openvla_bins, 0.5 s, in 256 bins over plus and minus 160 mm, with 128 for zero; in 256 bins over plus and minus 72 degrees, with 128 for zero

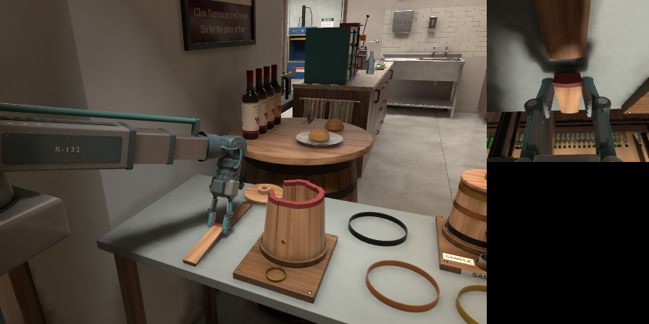R -72 181 981, -16 99 -2, 90 14 -42, 36. Base. Camera 557, -2 -93 -36

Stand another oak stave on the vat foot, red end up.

113 88 82 128 128 128 91 128 128 128
